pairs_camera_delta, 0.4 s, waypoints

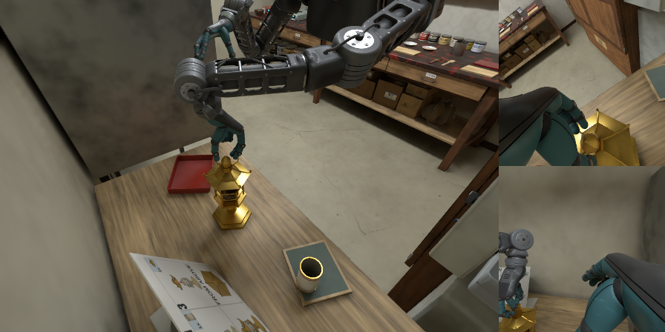R -100 -346 791, 13 99 2, -86 12 -50, 96, tips 15 -12 123, 21 106 124, 4 106 125, -13 107 122. L -65 -30 672, -18 83 53, -80 19 -57, 39, tips 15 -20 124, 24 -74 125, 6 -74 125, -10 -40 67. Camera 690, -2 -75 -66

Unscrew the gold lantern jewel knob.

R: position x=+0 y=+0 z=+0 | L: position x=+0 y=+10 z=+10 rotation rx=+0.5 ry=+14.9 rz=+13.2 thumb thumb_x=+0 thumb_y=+0 thumb_z=+0 index index_x=+0 index_y=+0 index_z=+0 middle middle_x=+0 middle_y=+0 middle_z=+0 ring ring_x=+0 ring_y=+0 ring_z=+0
